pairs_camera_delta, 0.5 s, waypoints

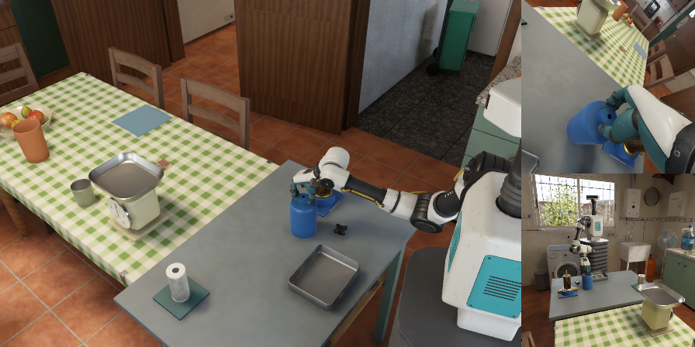R 147 86 1634, 4 78 63, -82 -34 47, 27, tips 15 26 124, 24 67 125, 5 68 126, -10 42 56, -22 42 51. Base. Camera 1258, -3 -78 -63

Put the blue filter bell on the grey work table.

position x=+1 y=+9 z=+7 rotation rx=+0.1 ry=-0.9 rz=-0.3 grip=-15 thumb thumb_x=+0 thumb_y=+24 thumb_z=-8 index index_x=-2 index_y=-13 index_z=-4 middle middle_x=+2 middle_y=-13 middle_z=-5 ring ring_x=+1 ring_y=-1 ring_z=+0 little little_x=+1 little_y=-1 little_z=+0 | base forward=+0 left=+0 turn_left=+0.0
